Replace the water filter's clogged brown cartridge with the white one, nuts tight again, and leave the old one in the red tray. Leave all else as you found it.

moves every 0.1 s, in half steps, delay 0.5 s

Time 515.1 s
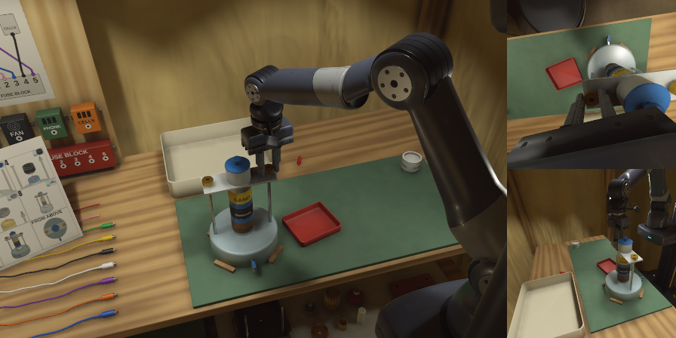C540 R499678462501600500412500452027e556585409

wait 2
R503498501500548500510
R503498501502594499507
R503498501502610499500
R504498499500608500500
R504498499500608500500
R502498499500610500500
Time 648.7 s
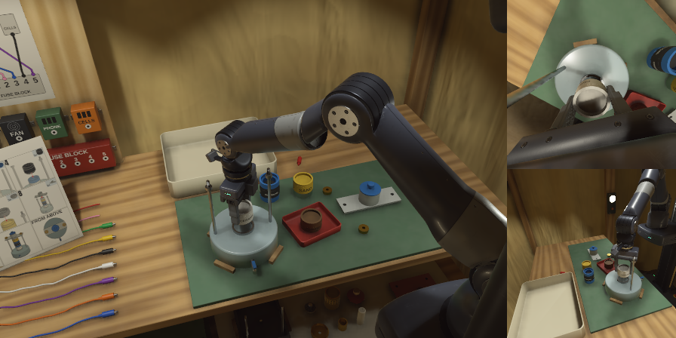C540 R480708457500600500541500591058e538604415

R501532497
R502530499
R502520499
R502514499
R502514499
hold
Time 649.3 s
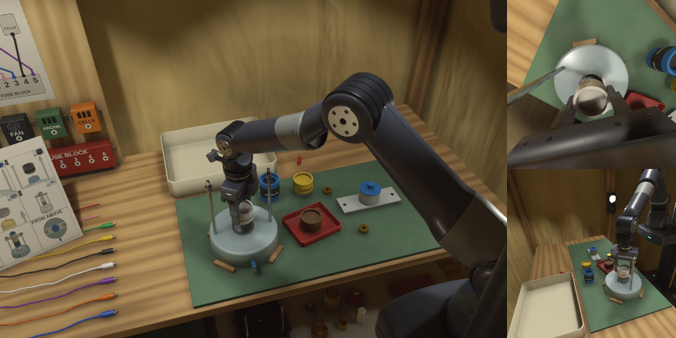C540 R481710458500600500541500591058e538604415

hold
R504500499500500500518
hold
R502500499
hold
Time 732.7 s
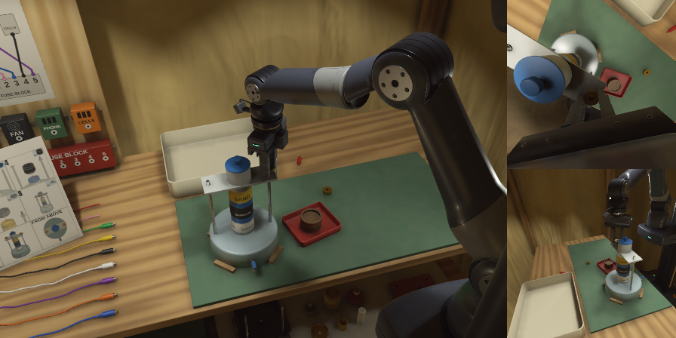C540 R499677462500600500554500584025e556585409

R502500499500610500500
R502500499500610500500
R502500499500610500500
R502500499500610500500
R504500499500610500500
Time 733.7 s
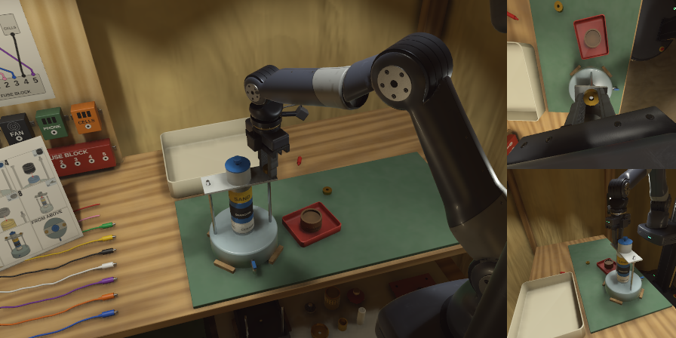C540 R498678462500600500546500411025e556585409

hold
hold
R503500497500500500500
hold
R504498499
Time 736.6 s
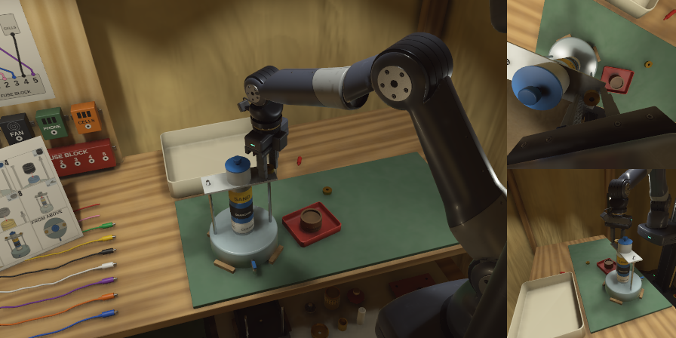C540 R499678462500600500550500587034e556585409

R504498499500390500500
R502498499500390500500
R502498499500390500500
R502498499500392500500
R504498499501390502500
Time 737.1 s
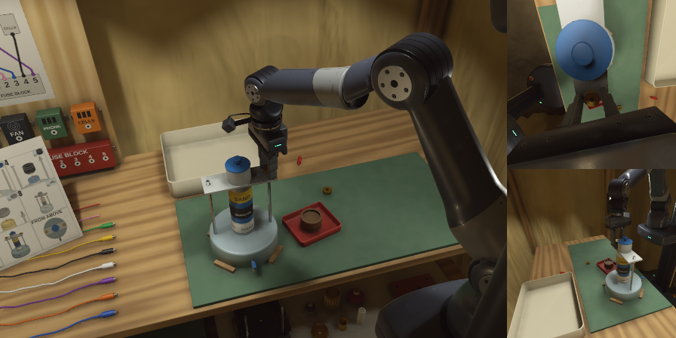C540 R498678462500600500459500591034e556585409

R504498499501392502500
R504498499500398500500
R502498499500436500500
hold
hold
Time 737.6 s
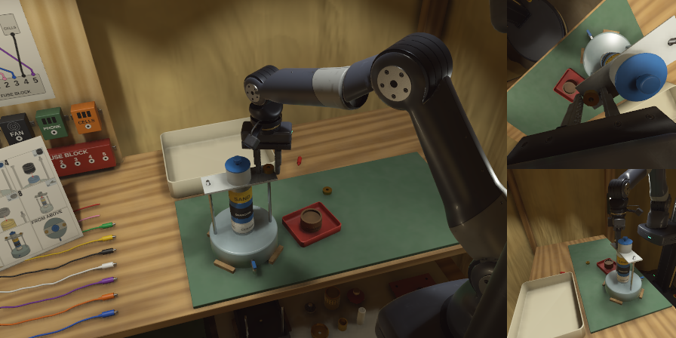C540 R498678462500600500401500510034e556585409

R504498499500500500500
hold
R502498499500508500482
R502498499500544500500
R502500499500580500500
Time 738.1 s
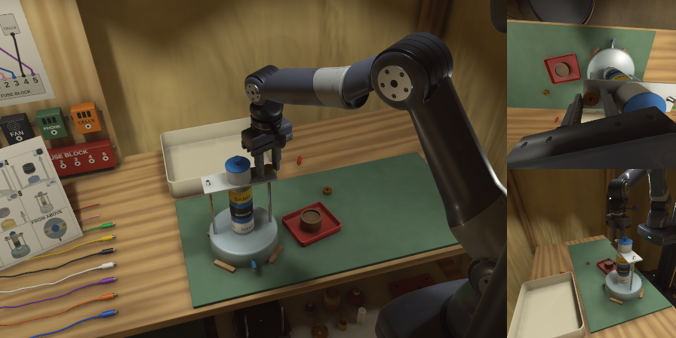C540 R498678462500600500417500444034e556585409

R503500497500598500500
R501500497500602500500
R501500497500602500500
R501500497500602500500
R501500497500602500500
R501500497500600500500
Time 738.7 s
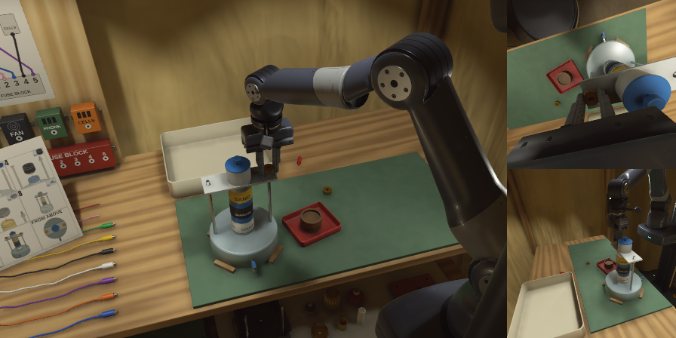C540 R499678462500600500402500482025e556585409

R501500497500600500500
R501500497500602500500
R501500497500602500500
R501500497500600500500
R501500497500600500500
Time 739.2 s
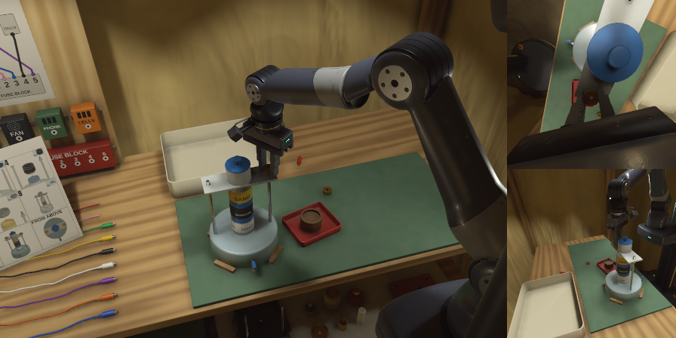C540 R499678462500600500429500571025e556585409

R501500497500602500500
R501500497500602500500
R501500497500598500500
R501500497500576500500
R502500499500556500500
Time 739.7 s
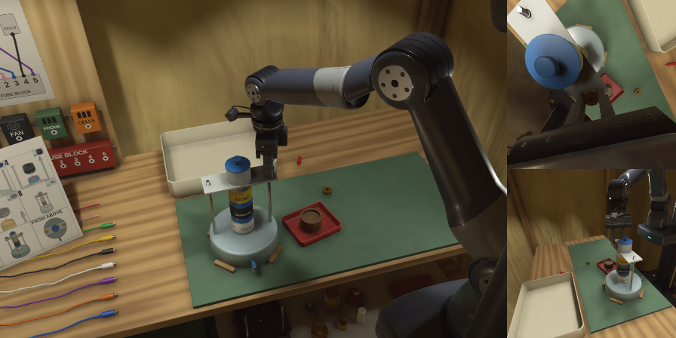C540 R499678462500600500518500598025e556585409

R502500499500548500500
R502500499500546500500
R502500499500546500500
R502500499500546500500
R502500499500544500500
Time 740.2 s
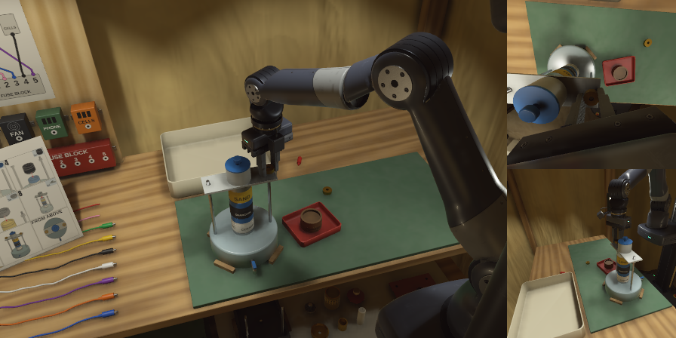C540 R499678462500600500582500557025e556585409

R502500499500544500500
R502500499500546500500
R502500499500546500500
R502500499500546500500
R502500499500546500500
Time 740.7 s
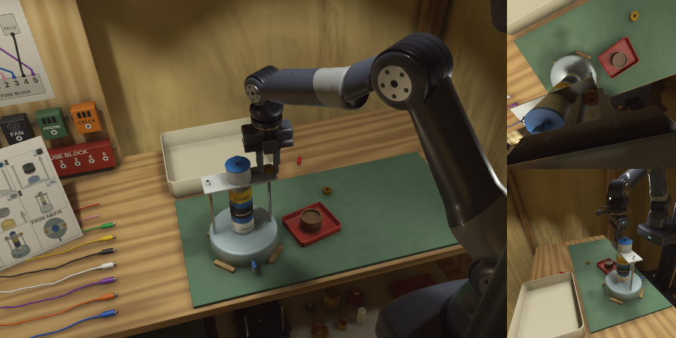C540 R499678462500600500599500515025e556585409

R502500499500546500500
R502498499500546500500
R502498499500546500500
R502498499500546500500
R502498499500546500500
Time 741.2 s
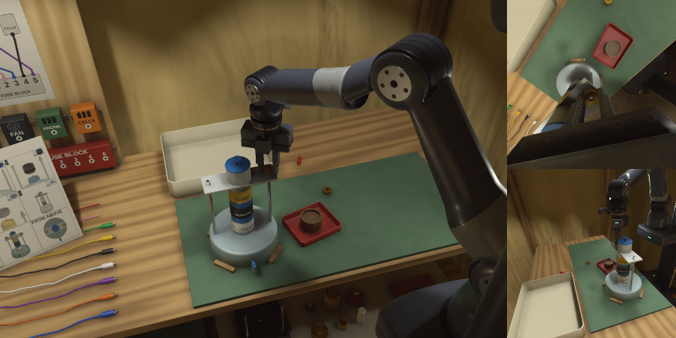C540 R499678462500600500595500468025e556585409

R502498499500546500500
R502498499500546500500
R504498499500544500500
R502498499500488500500
hold
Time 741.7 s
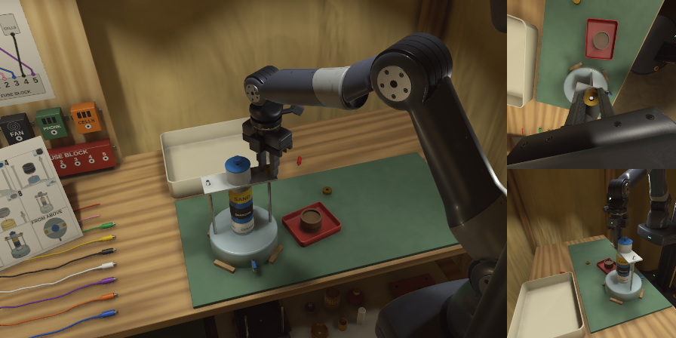C540 R499678462500600500572500431025e556585409

hold
hold
hold
R502498499500498500513
hold
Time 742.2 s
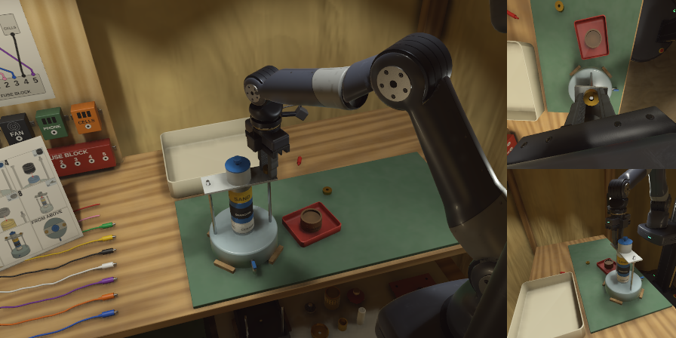C540 R498678462501600500559499419025e556585409

hold
hold
hold
hold
R504482501500494500504
R508466504501488502500
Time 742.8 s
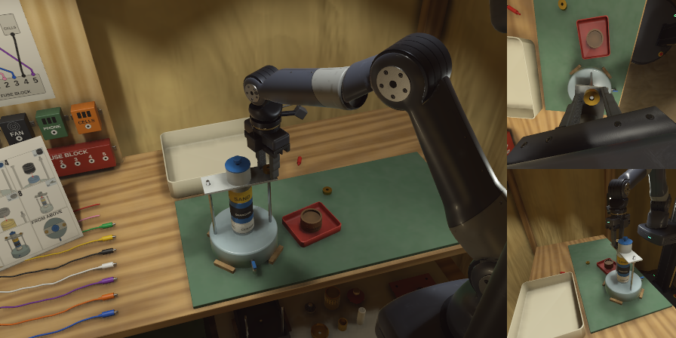C540 R498678462501600500560499420038e556585409

R523466520501478502500
R539476536500470500500
R547488546500466500500
R548498550500464500500
R547512546500462500500
R543522541500462500500
R544532538500464500500
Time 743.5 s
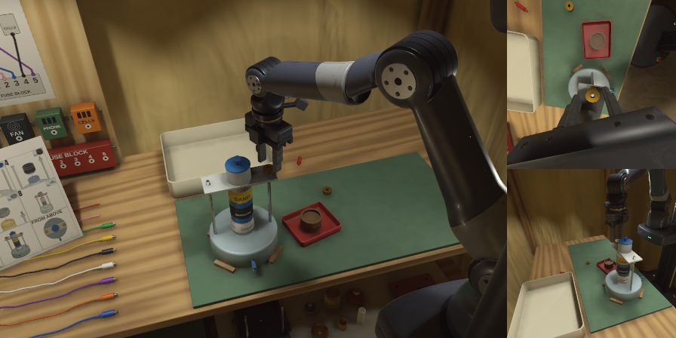C540 R500673464500600500568500427042e558584409

R545540542502464499500
R550554544502464499500
R552562544501464502500
R552570544500464500500
R553576546502466499500
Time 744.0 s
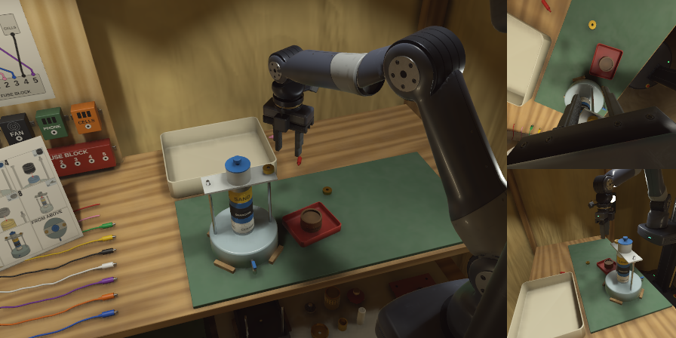C540 R511673476500600499587500451042e562585415

R552580544500466500500
R551578540500466500500
R546576538503466501500
R540574533503464501500
R532566525500464500500
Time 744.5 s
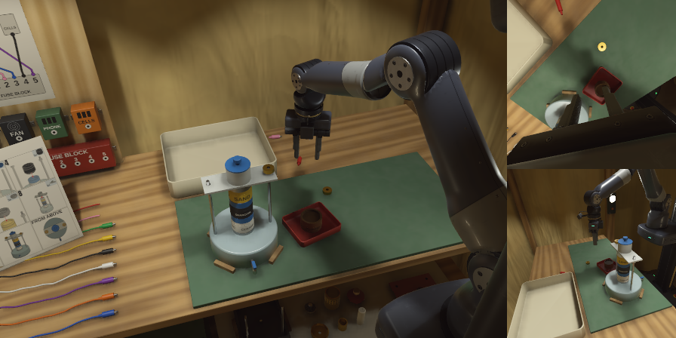C540 R525690489500600500599500487042e565592425

R525558519500464500500
R516550511502464499500
R510542505502468499500
R504522501500482500500
R503504501
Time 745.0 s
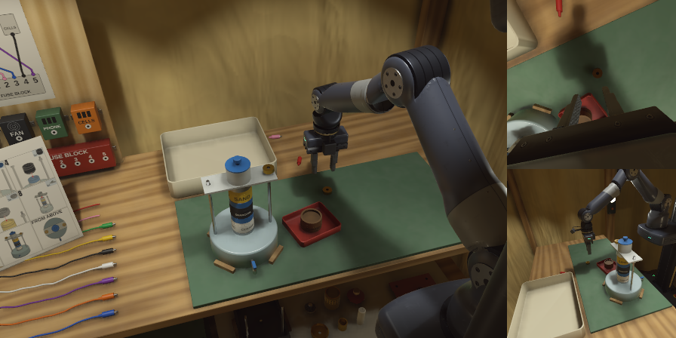C540 R538712501500600500598500520042e568604438

R502498499
hold
hold
hold
hold
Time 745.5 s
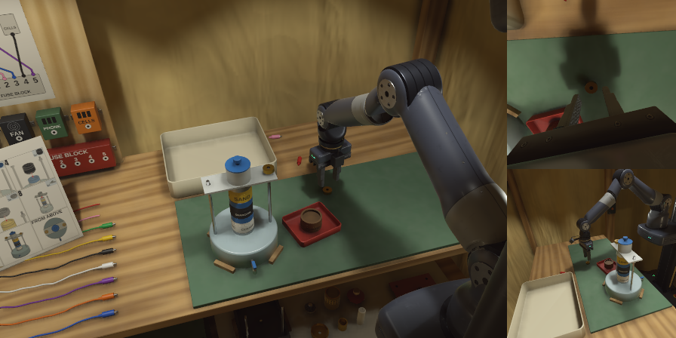C540 R542725504500600499588500547042e568612443

R499498498
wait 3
R502522499500498500497
R502546499
R501550497
R503538497503500501500
R502518499
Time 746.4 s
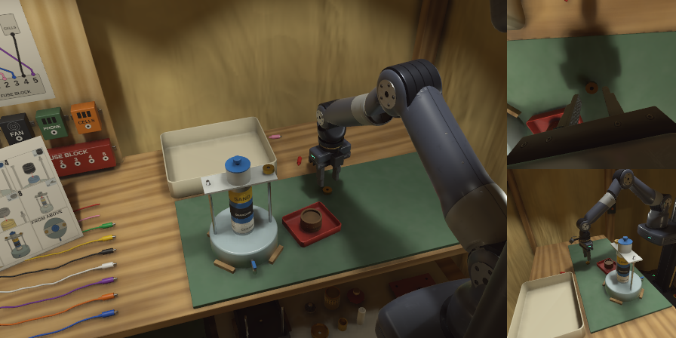C540 R541725504500600500588500547042e568612443

R502504499
hold
hold
R502498499500500500481
hold
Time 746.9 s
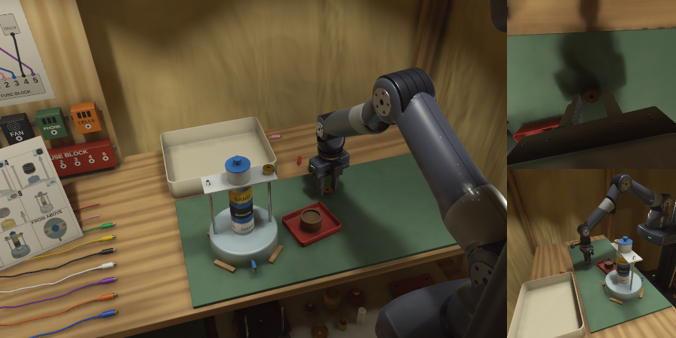C540 R541734504500600500588500548039e567619446

hold
hold
R501498497
hold
R501498497500500500492
hold
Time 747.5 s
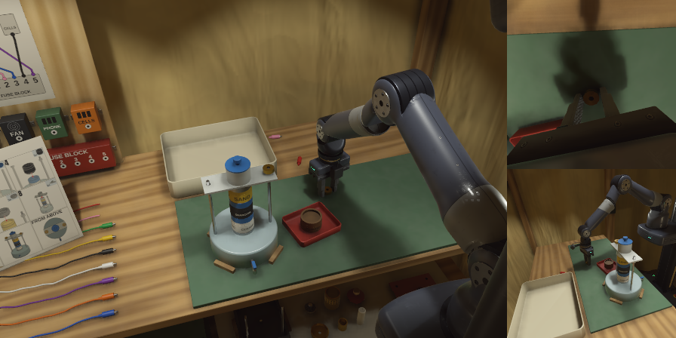C540 R542735504500600500588500548034e567619446

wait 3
R500480500500490500500
R497462499500478500500
R492452496500470500500
R485450494500464500500
R477448493500462500500
R470444491500462500500
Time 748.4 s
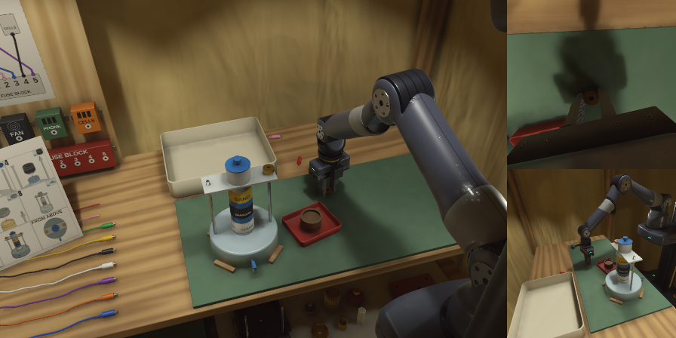C540 R542735504500600500588500548027e567619446

R465442488500462500500
R458438487500462500500
R446434484500462500500
R442434483500462500500
R435430481500462500500
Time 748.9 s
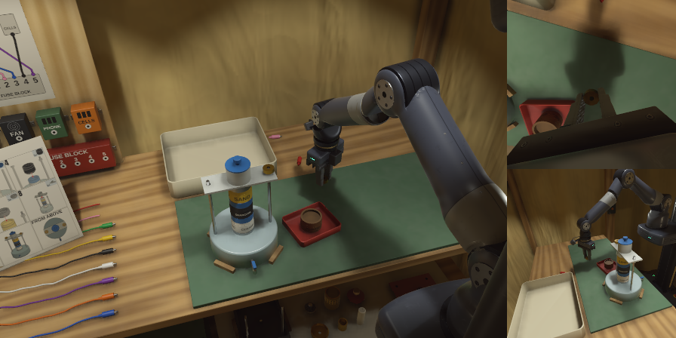C540 R538723503500600500570500571027e566612442

R429428481498464501500
R422426479498464501500
R421430478500464500500
R420430476501464502500
R422432475501464502500
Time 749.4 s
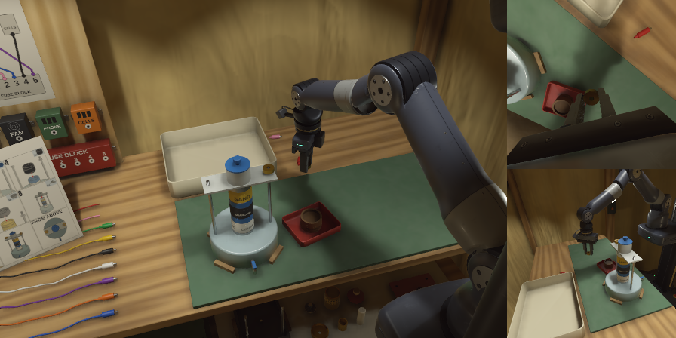C540 R523704499500600500537500593027e562605436

R422434473500464500500
R425438472500462500500
R433446469500462500500
R441450467500462500500
R446456465500462500500
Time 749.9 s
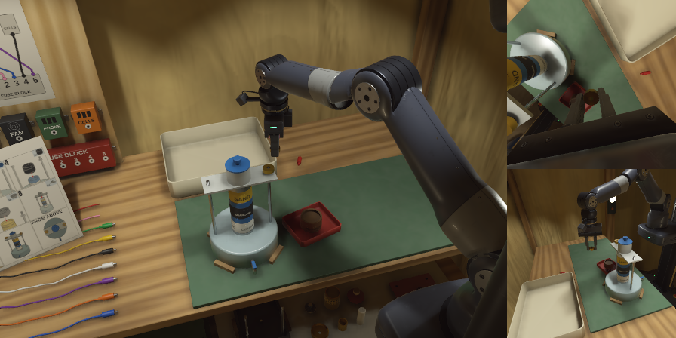C540 R501685493500600500503500600027e553604429

R450462464501462502500
R457468464499462503500
R462472462500462500500
R470480459500462500500
R475484456500462500500
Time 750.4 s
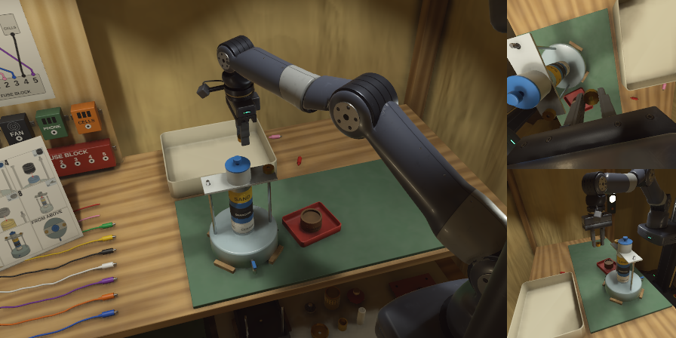C540 R482670485500600500467500594027e543610426

R478488446500464500500
R479494435500464500500
R478500425500464500500
R478506419501462502500
R483514436501462502500
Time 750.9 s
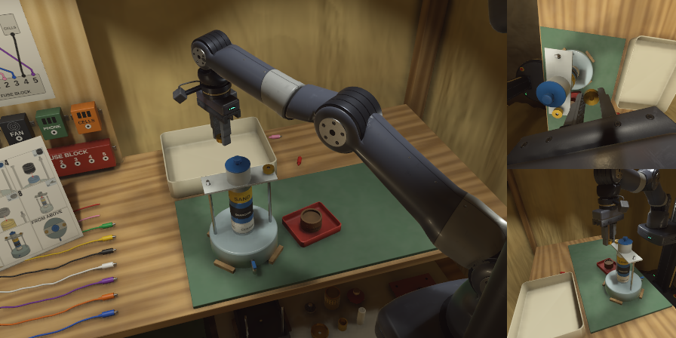C540 R471663476500600500438500579027e536614422

R494516462498466501500
R499512484498478501500
R500502494
R501496497500500500500
hold
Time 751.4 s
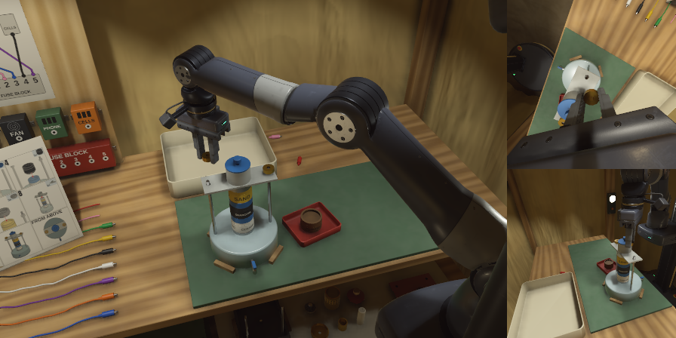C540 R464663456500600500413500549027e536604411

R504498499
hold
hold
hold
hold
